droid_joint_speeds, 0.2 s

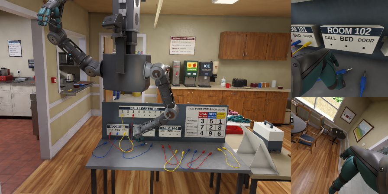R joints 152 44 -101 81 -73 99 -143, 470 -253 955, 0 0 -100, 100 0 0, 96, tips 15 -12 123, 21 106 124, 4 106 125, -13 107 122. L joints -15 23 -92 80 38 -53 -56, -258 71 33, -36 36 -86, 70 71 0, 15, tips 17 -26 106, 17 -68 108, 6 -43 74, -10 -40 66. Torso joints 627. Base. Camera 1507 545 812, -95 -25 -19, -26 97 3

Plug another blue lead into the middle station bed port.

[0.00, 0.00, 0.00, 0.00, 0.00, 0.00, 0.00, 0.00, 0.000, 0.000, 0.000, 0.000, 0.000, 0.000, 0.000, 0.000, 0.000, 0.000, 0.000, 0.000, -0.02, -0.23, 0.00, -0.49, 0.11, 0.21, -0.19, 0.85, 0.000, 0.000, 0.000, 0.000, 0.000, 0.000, 0.000, 0.000, 0.000, 0.000, 0.000, 0.000, 0.000, 0.000, 0.000, 0.00]
